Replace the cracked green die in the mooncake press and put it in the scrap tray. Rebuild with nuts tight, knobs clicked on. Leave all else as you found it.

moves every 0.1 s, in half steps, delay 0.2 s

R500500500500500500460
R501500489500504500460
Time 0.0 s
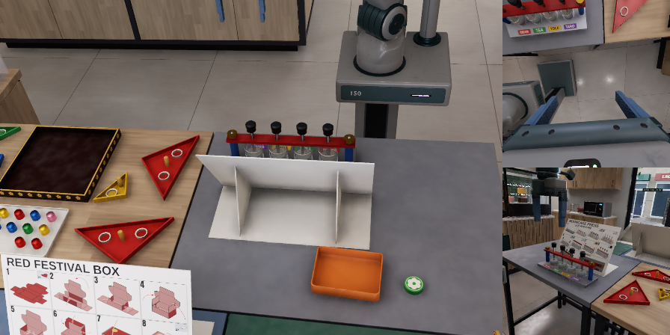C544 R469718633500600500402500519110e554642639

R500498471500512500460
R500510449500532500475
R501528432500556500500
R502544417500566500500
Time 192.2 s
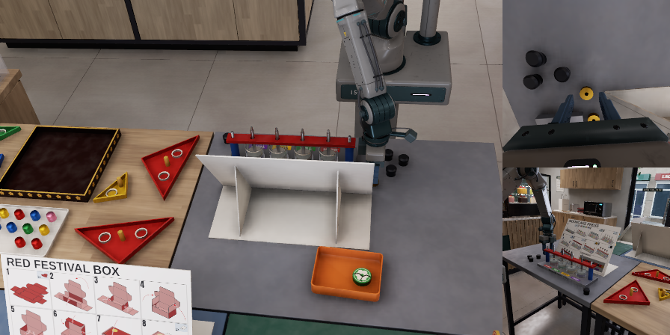C544 R552790535500600500483500402047e536667592

R498542499
R498530499
R500516500
hold
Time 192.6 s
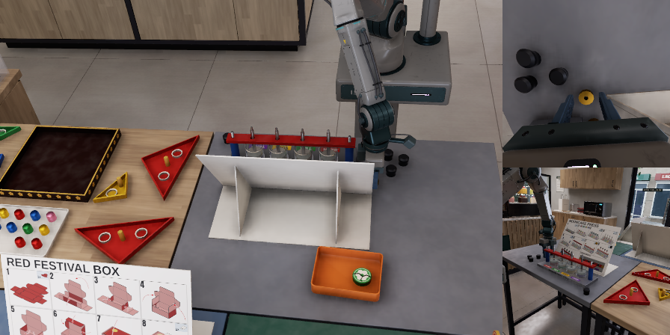C544 R551797535501600500483500402047e535671588

hold
hold
R499500502500500500460
R500500500500500500460
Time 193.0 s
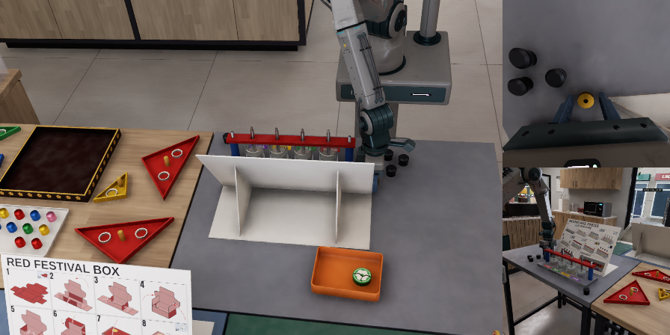C544 R551798535501600500483500402047e535671587

R500500500500500500460
R500500500500500500490
R500500500500500500490
R500498500500500500490
hold
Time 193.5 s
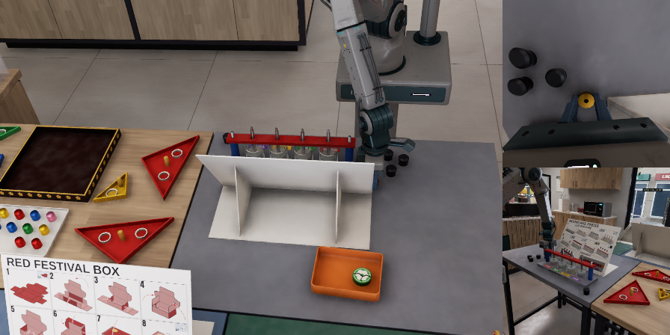C544 R551798535501600500483500402029e535671587

hold
hold
R500500500
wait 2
R499474502
R497444501500498500500e494472535
R488416503500494500500
R477404507500494500500
R464400511500494500500
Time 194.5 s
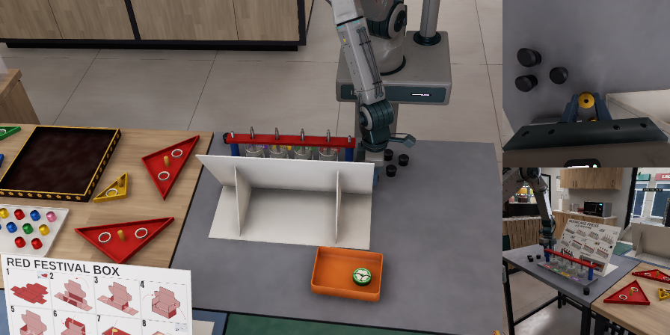C544 R551790535500600500484500401029e534666594

R449406518500492500500
R434420522501492498500
R421432527501494498500
R411446528500492500500
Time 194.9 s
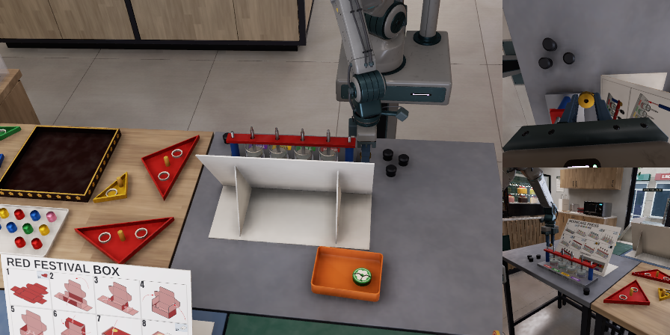C544 R542769538500600500489500401029e533657609

R405458532500490500500
R402470533500488500500
R400476534500490500500
R399484536500492500500e467508537
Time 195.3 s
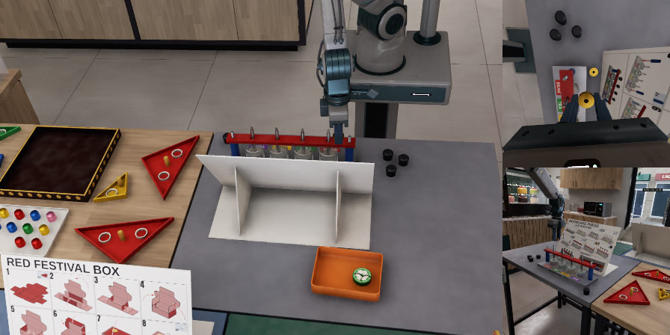C544 R523759545501600500496500400029e529654620

R397490535499492502500e461512535
R396496537499492502500e462516528
R396498537500494500500
R397500535500492500500
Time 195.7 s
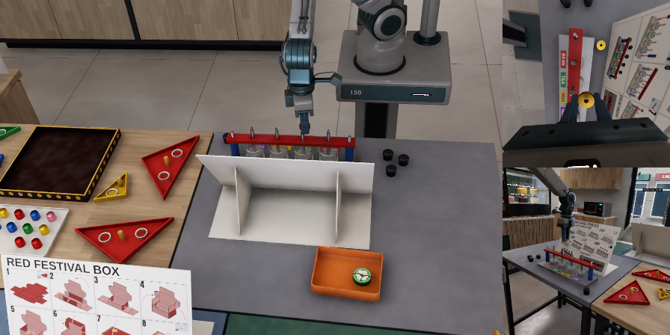C544 R501755553500600500503500400029e522657627

R397502535500490500500
R398504538499490502500
R398508538499490502500
R401518535500492500500
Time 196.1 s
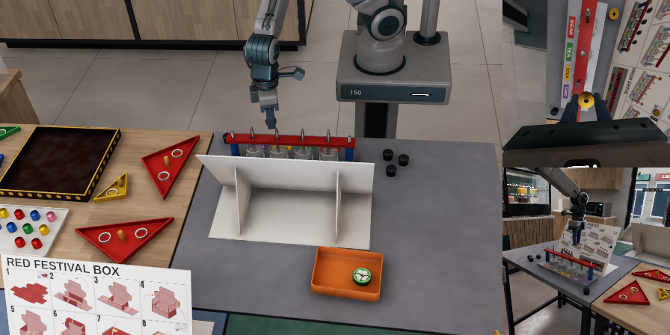C544 R479755560501600500509500400029e513662632

R406528530
R432536523499498502500
R460536514499498502500
R484522506
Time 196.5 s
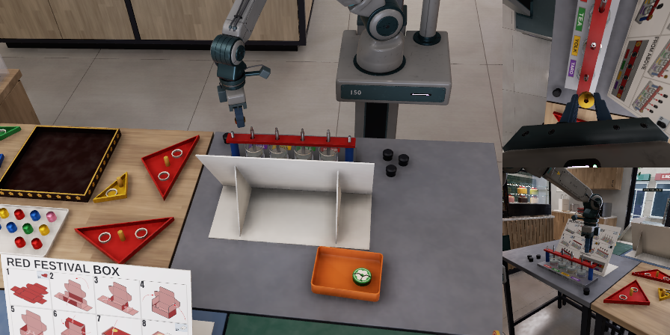C544 R458760567501600500513500401029e504670634

hold
hold
hold
hold
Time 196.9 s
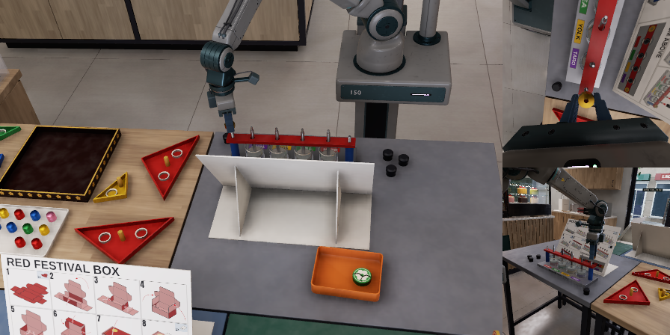C544 R455764569501600500514499401029e502672634

hold
hold
R502512501
R504526502
R504530502
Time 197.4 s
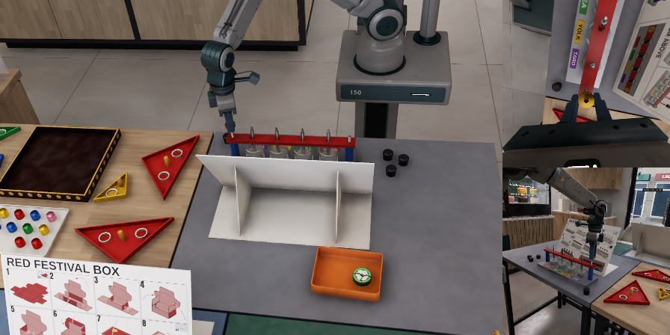C544 R455764569500600499514499401029e502672634

R502524501
R502522501
R500520500
R500512500
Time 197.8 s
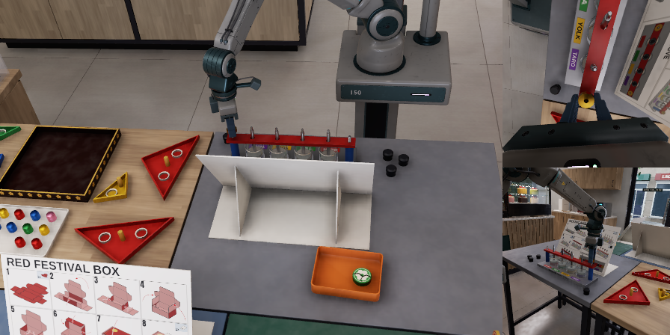C544 R455770569500600499514499401029e500674633

hold
hold
R499504502502520501500
R499504502502556501500
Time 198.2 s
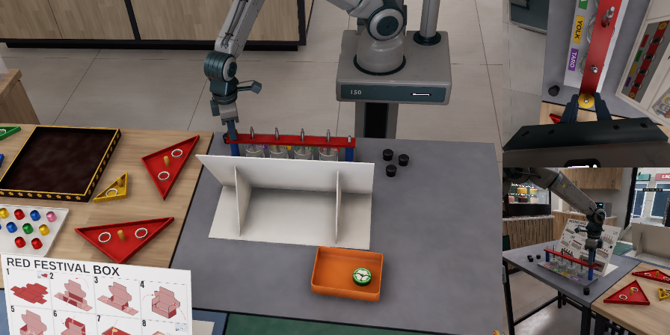C544 R455772569500600500514499401029e500675633

R499504502502584501500
R499504502503592499500
R499504502503594499500
R499504502500594500500
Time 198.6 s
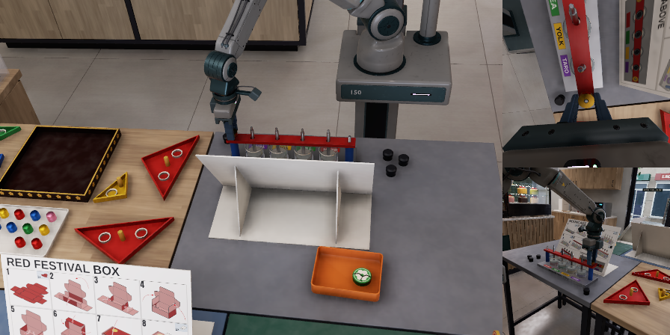C544 R455772569500600499463500407029e503672629

R500504500500594500500
R500504500503594499500
R500504500503594499500
R499504502502594501500
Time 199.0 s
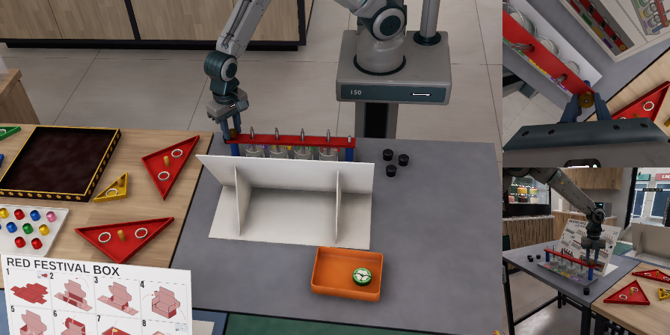C544 R455772569500600499412499452029e507670624

R499504502500594500500
R499504502500594500500
R499504502500594500500
R499504502502594501500
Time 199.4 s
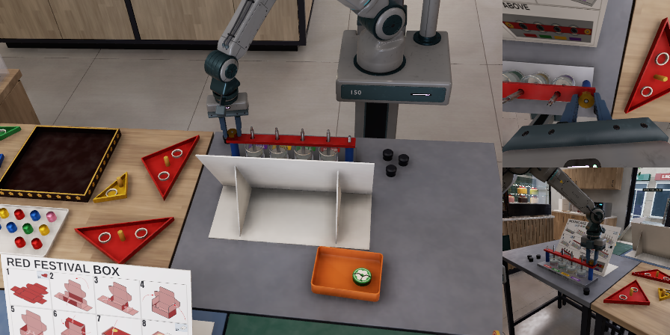C544 R455772569499600499402499518028e512668618

R500504500502594501500
R500504500502594501500
R499502502500594500500
R499502502500594500500
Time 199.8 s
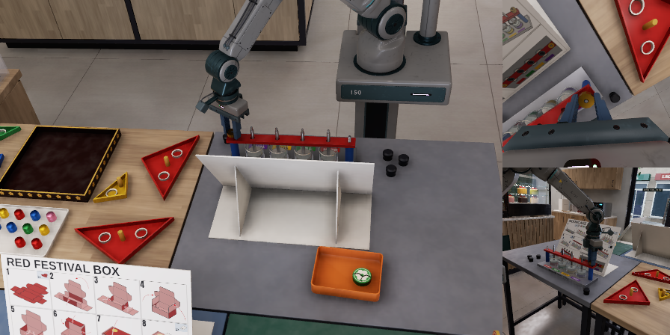C544 R455772569498600499436499577028e516667613

R499502502500594500500
R501504503500594500500
R501504503500594500500
R501504503500594500500
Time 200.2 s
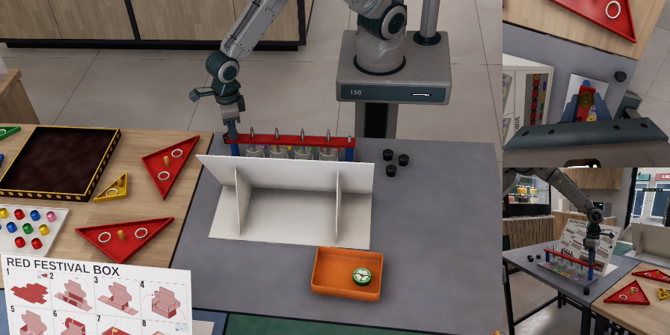C544 R456772569498600500500500600028e520667607

R501504503500594500500
R502504501500594500500
R502504501502592501500
R502502501503592499500
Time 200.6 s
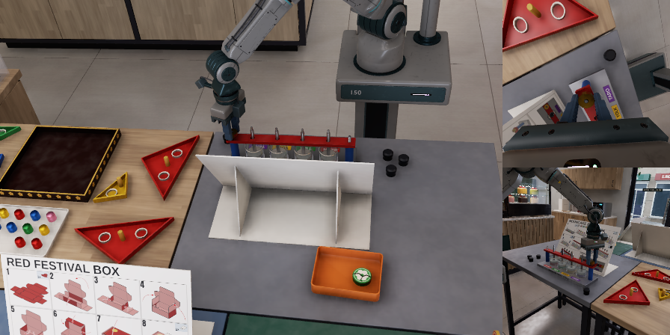C544 R456772569499600500564501577028e523668601

R501502503500594500500
R501502503500594500500
R500504500500592500500
R500504500500592500500
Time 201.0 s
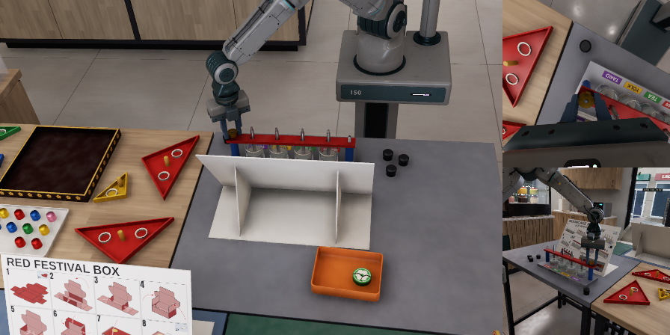C544 R456772569500600501598500519028e526669596

R500504500500592500500
R500504500500580500500
R500502500500544500500
hold
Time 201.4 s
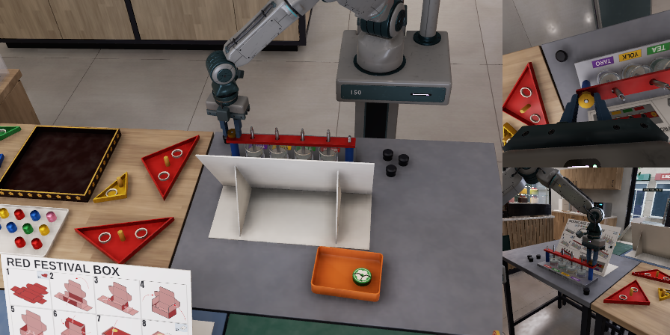C544 R456772569500600500590500455028e529672591

hold
R500502500500450500511
R499502502500400500500
R499502502500380500500
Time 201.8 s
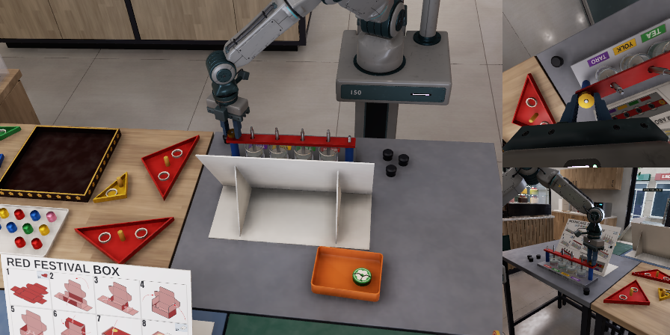C544 R456772569500600501593500463039e529672591

R498498499500380500500
R501498498499380497500
R500498500499380497500
R499498502498380499500
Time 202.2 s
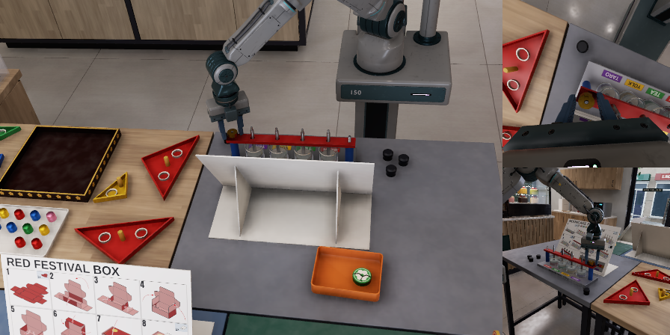C544 R456772569500600501587500549039e525669598

R500500500500380500500
R500500500501380498500
R500500500501380498500
R500500500499380497500
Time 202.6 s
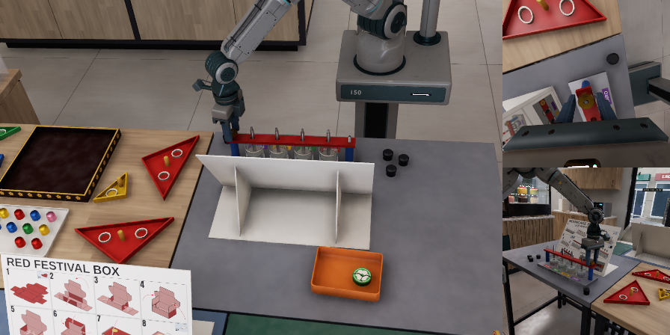C544 R455772569500600501517499599039e521668604

R500500500499380497500e476500537
R500500500498380499500
R500500500498380499500
R502500501500378500500
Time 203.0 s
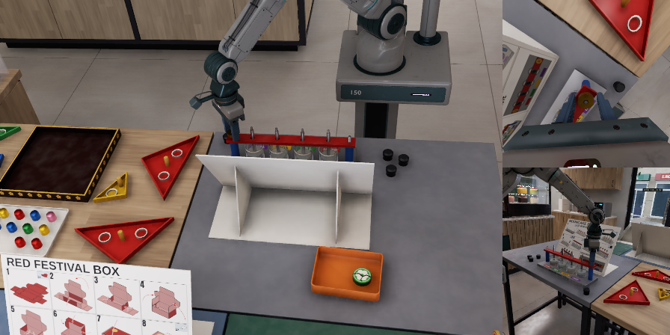C544 R455772569500600500433500575039e516668612

R500500500500380500500
R500500500499380497500
R500500500499380497500
R500500500498380499500
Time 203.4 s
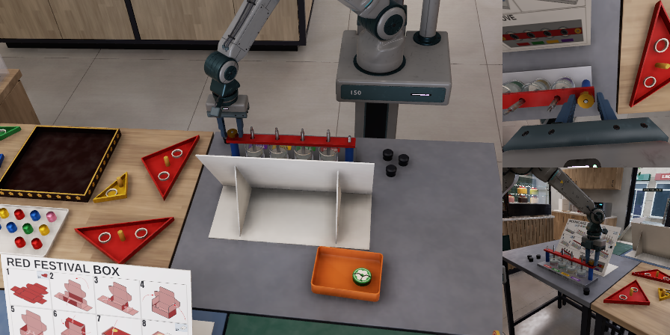C544 R455772569500600501400500494039e511668618

R503500499498380499500
R502500501500380500500
R500500500500380500500
R500500500498380499500e472516535
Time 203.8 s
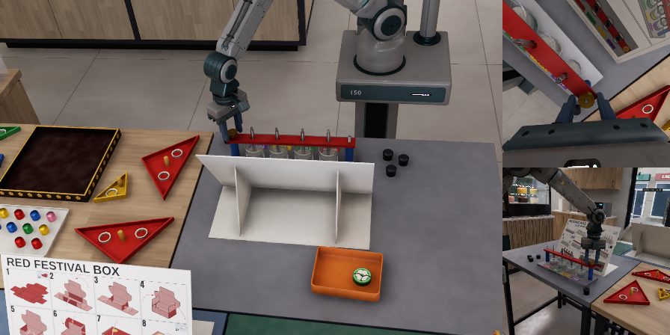C544 R455772569500600501442501418039e507670624

R500500500498388499500
R500500500498430499500
R501500498500474500500
R500500500
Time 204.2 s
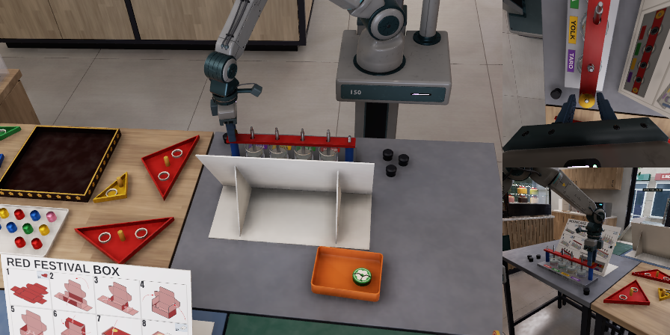C544 R455772569500600501513501401039e502673630

hold
R500500500500506500460
R500500500500538500500
R500500500500574500500
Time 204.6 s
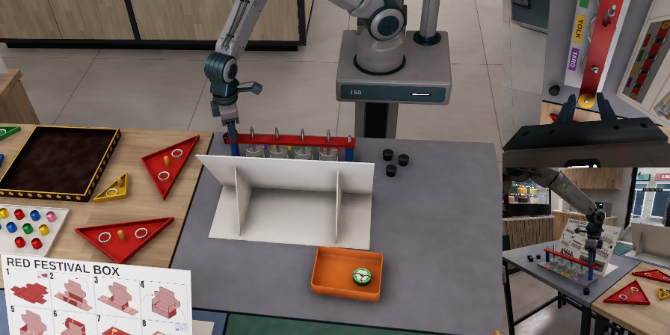C544 R455772569500600501513501401028e502673630

R500500500500590500500
R500500500502592501500
R500500500502592501500
R500500500502592501500
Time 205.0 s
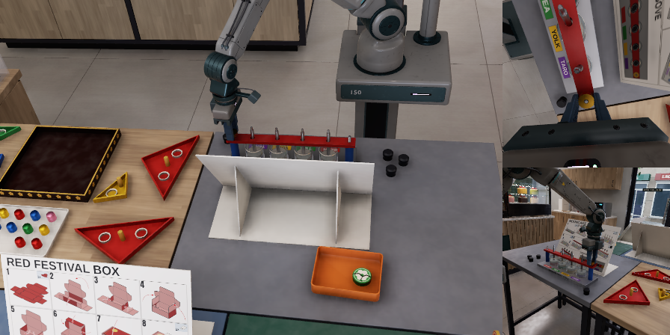C544 R455772569500600500455500411027e506671625

R500500500502592501500
R500500500502594501500
R500500500500594500500
R500500500500592500500
